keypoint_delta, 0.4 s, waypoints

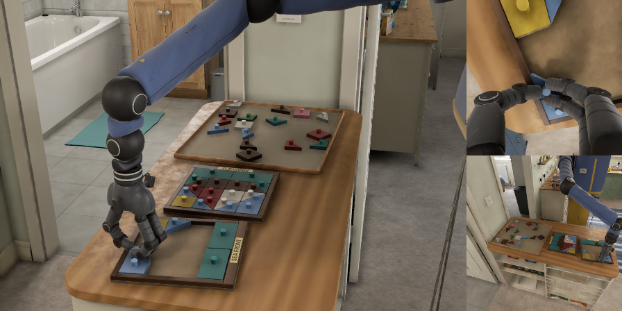R -230 758 1155, -1 100 0, 86 1 -51, 3, tips 0 -15 158, 15 11 160, -15 10 159. Base. Camera 777, -1 42 91, 100 2 0

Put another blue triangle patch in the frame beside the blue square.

R500491500480499512519499489t500490501i500512501m500514501 B500500500
